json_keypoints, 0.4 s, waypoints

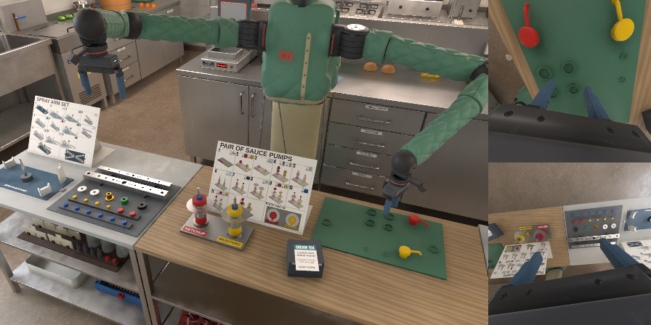R 862 -516 585, 0 0 -100, 0 -100 0, 110. L 617 459 113, 0 0 -100, 84 -54 0, 56. Base. Camera 1820 171 1044, -81 -20 -55, -24 97 0
{"right": {"points": [862.5, -515.6, 704.8, 862.3, -450.7, 584.8, 862.4, -580.7, 584.9]}, "left": {"points": [617.3, 459.1, 232.5, 649.1, 438.4, 112.5, 585.5, 479.3, 112.5]}, "base": [0.0, 0.0, 0.000]}

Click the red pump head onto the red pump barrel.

{"right": {"points": [863.2, -514.9, 704.6, 863.0, -450.1, 584.5, 863.0, -580.1, 584.7]}, "left": {"points": [563.2, 571.2, 190.5, 597.3, 555.4, 70.4, 528.9, 587.4, 70.5]}}
